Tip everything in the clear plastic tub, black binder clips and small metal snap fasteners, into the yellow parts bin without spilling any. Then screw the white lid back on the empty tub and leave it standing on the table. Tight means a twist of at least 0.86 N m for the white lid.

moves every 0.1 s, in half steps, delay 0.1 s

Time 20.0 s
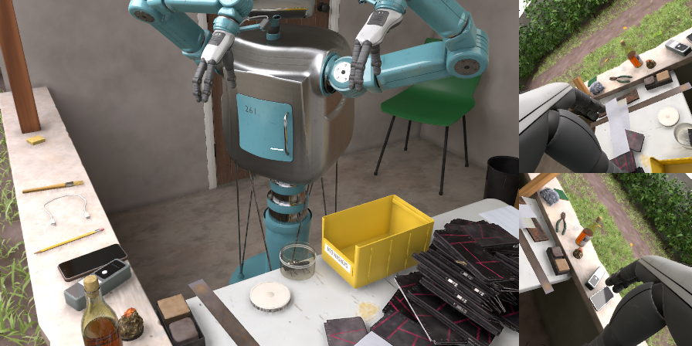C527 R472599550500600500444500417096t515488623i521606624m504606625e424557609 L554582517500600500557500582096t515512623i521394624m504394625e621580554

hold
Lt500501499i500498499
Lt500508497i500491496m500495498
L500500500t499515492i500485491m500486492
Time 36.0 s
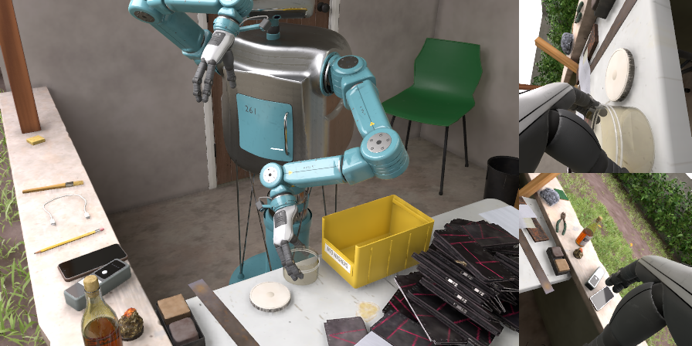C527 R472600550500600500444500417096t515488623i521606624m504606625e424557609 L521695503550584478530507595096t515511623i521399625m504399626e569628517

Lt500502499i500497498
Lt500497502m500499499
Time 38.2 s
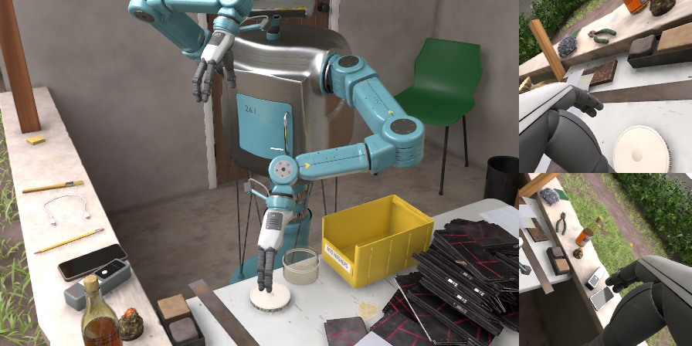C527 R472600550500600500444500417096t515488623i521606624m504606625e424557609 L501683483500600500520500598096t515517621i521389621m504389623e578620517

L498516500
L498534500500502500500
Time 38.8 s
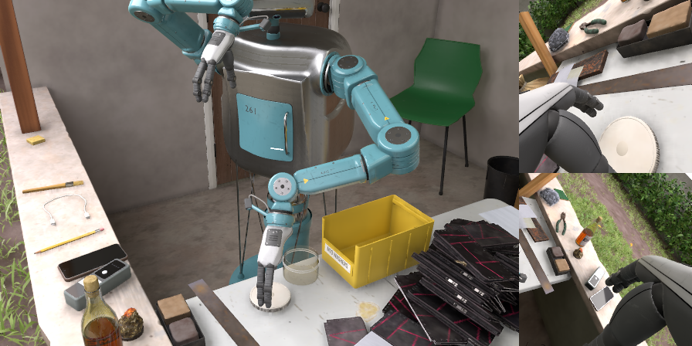C527 R472600550500600500444500417096t515488623i521606624m504606625e424557609 L501695483500600501521499598096t515517621i521389621m504389623e577625518

L500536500e492510500
L500524500
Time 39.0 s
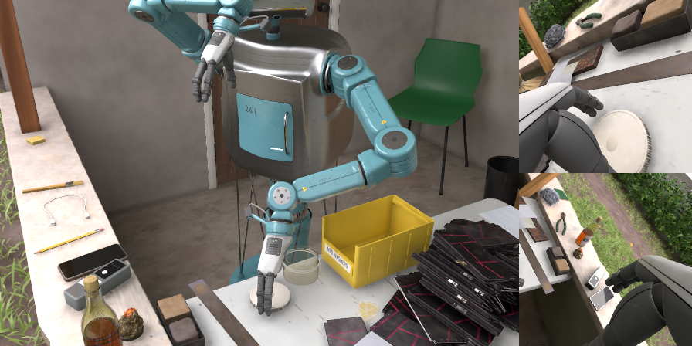C527 R472600550500600500444500417096t515488623i521606624m504606625e424557609 L501700483500600500521500598096t515517621i521389621m504389623e575628518

hold
hold
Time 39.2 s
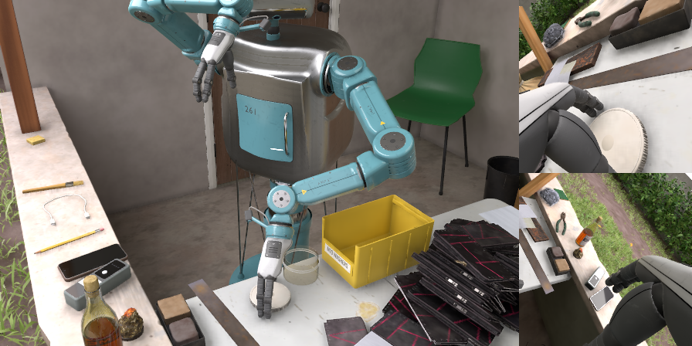C527 R472599550500600500444500417096t515488623i521606624m504606625e424557609 L501702483500600499521501598096t515517621i521389621m504389622e575629518

hold
L502504500t500497502i500503502m500502502
L502502500t500494503i500505503m500504503
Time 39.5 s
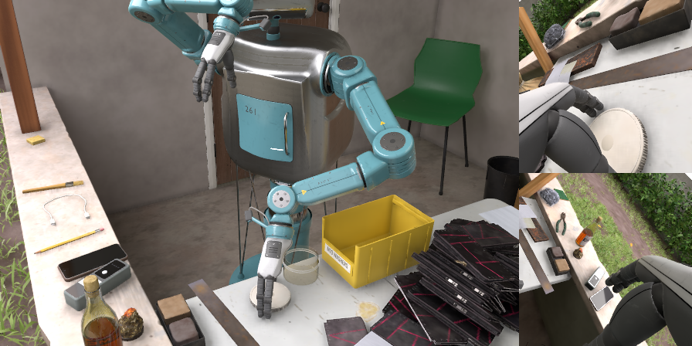C527 R472599550500600500444500417096t515488623i521606624m504606625e424557609 L501702483500600499521501598096t515517621i521389621m504389622e575629518

Li500506503
Lt500493503i500506503m500506502
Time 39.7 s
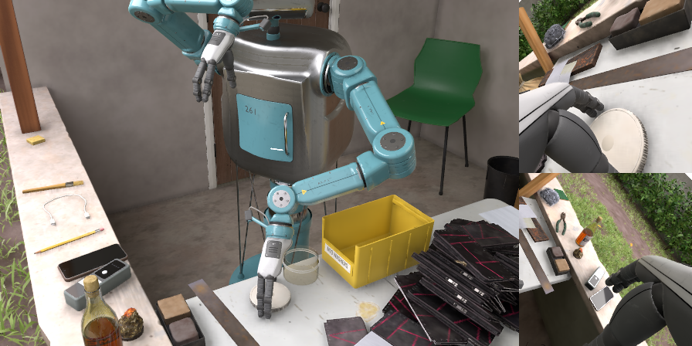C527 R472599550500600500444500417096t515488623i521606624m504606625e424557609 L501701483500600499521501598096t515516622i521391623m504389623e575629518

L502504502i500505502m500507501
Li500505501
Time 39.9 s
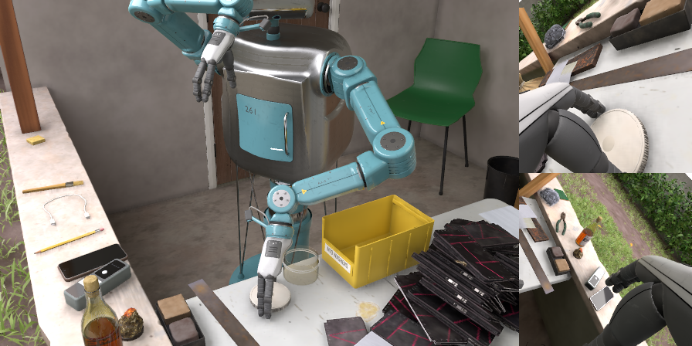C527 R472599550500600500444500417096t515488623i521606624m504606625e424557609 L501701483500600499521502598096t515513623i521395624m504390624e575629518

Lt500493501i500504500
Lt500493501i500504500m500504501
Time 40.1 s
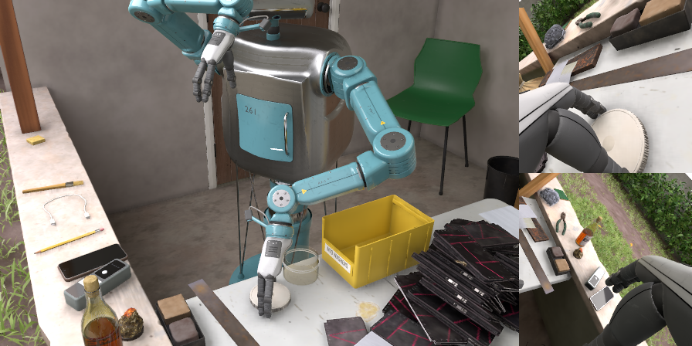C527 R472600550500600500444500417096t515488623i521606624m504606625e424557609 L501701483500600499521501598096t515511623i521398625m504392624e575628518

Lt500495501i500505500
Lt500499501i500500501
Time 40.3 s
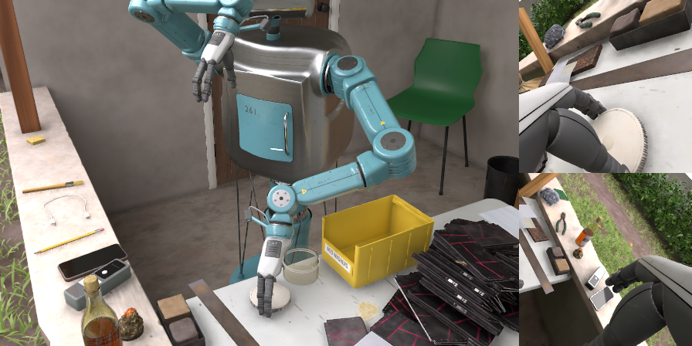C527 R472599550500600500444500417096t515488623i521606624m504606625e424557609 L501701483500600499521501598096t515509623i521400625m504393624e575628518

Li500501501m500499500
L502504502t500492503i500507501m500501500
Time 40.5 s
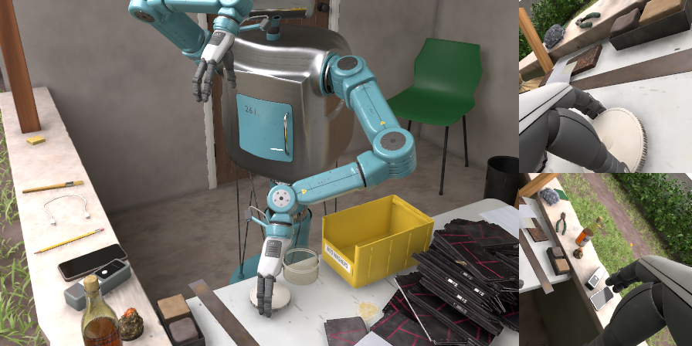C527 R472599550500600500444500417096t515488623i521606624m504606625e424557609 L501701483500600499521501598096t515509623i521400625m504393624e575628518

L502494502t500484504i500513502m500504501
L502480502t501478504i500516501m500507501
